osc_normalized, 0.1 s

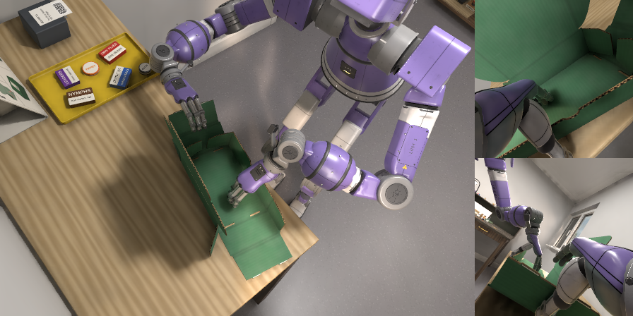R 437 -239 95, 27 66 -70, 26 65 71, 85, tips 15 -4 124, 21 96 125, 4 96 125, -12 96 122. L 462 -7 22, -8 3 -100, -94 34 8, 96, tips 16 8 122, 21 -106 124, 4 -108 125, -13 -107 122. Base. Camera 1014 217 1201, -45 -23 -87, -64 76 13

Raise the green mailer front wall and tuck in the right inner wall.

[0.026, 0.060, 0.063, -0.030, 0.012, 0.000, -0.71, 0.001, 0.006, -0.001, 0.000, 0.000, 0.000, 0.000, 0.000, 0.000, 0.000, 0.000, 0.000, 0.000, 0.000, 0.000, 0.000, 0.000, 0.000, -1.00, 0.000, 0.000, 0.000, 0.000, 0.000, 0.000, 0.000, 0.000, 0.000, 0.000, 0.000, 0.000, 0.000, 0.000, 0.000]
